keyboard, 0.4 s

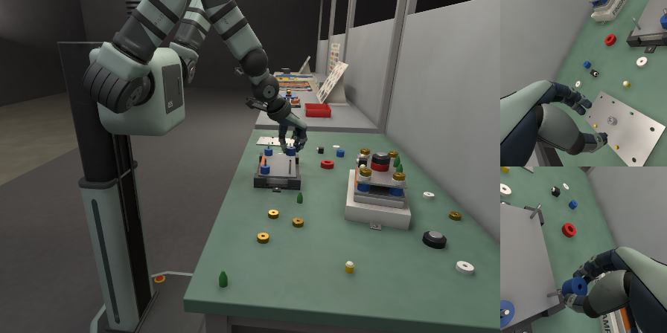R 118 280 848, 0 100 0, 88 0 47, 21, tips 13 22 104, 20 55 105, 4 55 105, -9 36 47. L 70 233 1276, 1 100 -1, -89 1 46, 38, tips 13 -14 105, 20 -64 106, 5 -65 105, -8 -34 55. Base. Camera 1248, 0 37 93, 100 -1 0

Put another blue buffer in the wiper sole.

R> f5 w1 x15
